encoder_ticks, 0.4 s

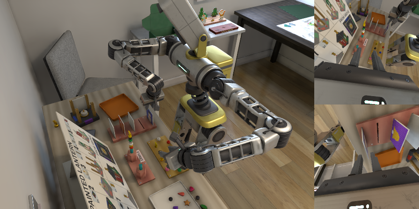R joints 97 11 -105 124 -83 96 22, 258 -73 123, 0 -38 -93, 100 -1 0, 24. L joints 21 94 -19 97 -33 78 -80, 379 341 262, 13 -80 -58, -99 -16 0, 32. Torso joints 469. Base. Camera 678 885 1003, -34 -69 -64, -89 45 -1
3156,2172,855,3457,1102,3135,2297,24,2282,3114,1829,3157,1673,2935,1137,32,469,0,0,2048

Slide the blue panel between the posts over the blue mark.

3140,2166,838,3448,1079,3125,2296,24,2282,3114,1830,3157,1673,2935,1137,32,469,0,0,2048
